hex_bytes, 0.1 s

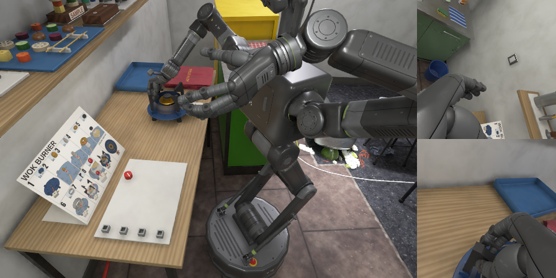R -315 744 1164, -26 95 -19, -63 -2 78, 8, tips 15 34 124, 25 58 126, 3 57 125, -10 43 56, -22 42 51. L -24 217 406, -92 16 37, 29 -36 88, 96, tips 15 12 123, 21 -106 124, 4 -106 125, -13 -107 122, -28 -104 102. Base. Camera 901, -1 68 74, 100 1 0

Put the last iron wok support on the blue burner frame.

7F4800814800800800FFF800800800800800800800800800800800800800800800800800800800800800000800800800800800800800800800800800800800800800800800800
